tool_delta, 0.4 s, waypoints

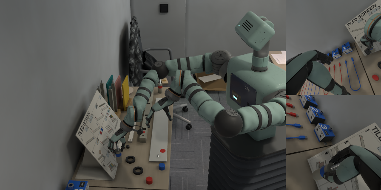R -160 1012 1262, 0 100 0, -94 0 -33, 22, tips 13 22 104, 17 56 105, 3 57 105. L 34 777 1148, 0 100 0, 94 0 34, 81, tips 13 10 103, 18 -89 104, 3 -90 105. Base. Camera 1146, -2 49 87, 100 4 0

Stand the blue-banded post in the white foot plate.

R452499483500500464485t502520494i500487496m500494498 L501500500 B500500500
